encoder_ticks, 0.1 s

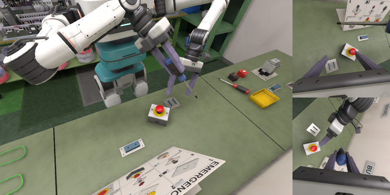R joints 91 26 -69 122 -115 84 -21, 458 35 344, 55 43 -72, 68 26 68, 35. L joints 115 47 -125 121 -88 41 60, 445 109 166, 23 -39 -89, -21 -92 34, 117. Torso joints 379. Base. Camera 723 -274 638, -54 37 -76, 53 84 3
3084,2344,1261,3438,737,2998,1809,35,3361,2583,621,3419,1046,2517,2734,117,379,0,0,2048

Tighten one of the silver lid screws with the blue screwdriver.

3084,2343,1261,3437,737,2999,1809,0,3318,2584,631,3456,923,2496,2734,123,378,0,0,2048
